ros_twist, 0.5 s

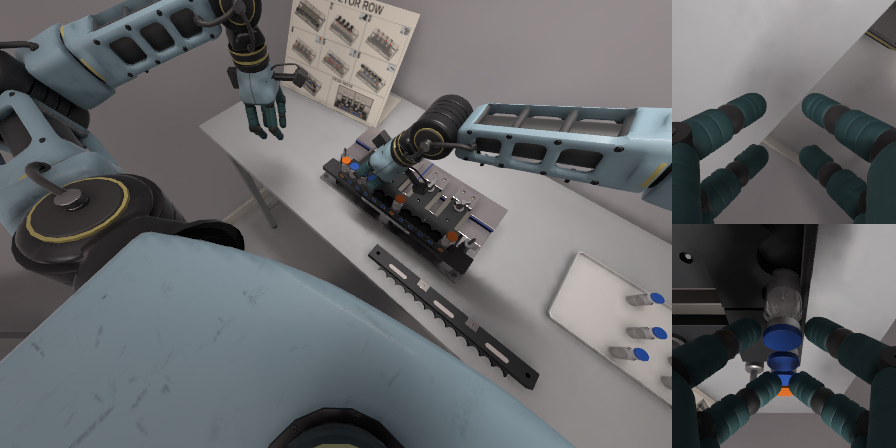R 436 144 126, 11 46 -88, -98 21 -1, 24, tips 18 -21 130, 19 20 131, -19 11 127, -19 -9 127. L 387 369 194, 0 0 -100, -89 -46 0, 20, tips 19 18 131, 19 -18 131, -19 -18 131, -19 18 131. Base. Camera 107 34 550, 38 23 -90, 52 -86 0

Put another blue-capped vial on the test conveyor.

right_twist: {linear: {x: -0.001, y: -0.013, z: 0.041}, angular: {x: 0.00, y: 0.01, z: 0.00}}
right_gripper: {position: 0.030}
right_thumb: {thumb_x: 0.000, thumb_y: 0.000, thumb_z: 0.000}
right_index: {index_x: 0.000, index_y: 0.000, index_z: 0.000}
right_middle: {middle_x: 0.000, middle_y: 0.014, middle_z: 0.005}
right_ring: {ring_x: 0.000, ring_y: -0.013, ring_z: 0.004}
left_twist: {linear: {x: 0.000, y: 0.000, z: 0.000}, angular: {x: 0.00, y: 0.00, z: 0.00}}
left_gripper: {position: 0.020}
left_thumb: {thumb_x: 0.000, thumb_y: 0.000, thumb_z: 0.000}
left_index: {index_x: 0.000, index_y: 0.000, index_z: 0.000}
left_middle: {middle_x: 0.000, middle_y: 0.000, middle_z: 0.000}
left_ring: {ring_x: 0.000, ring_y: 0.000, ring_z: 0.000}
cmd_vel: {linear: {x: 0.000, y: 0.000}, angular: {z: 0.000}}
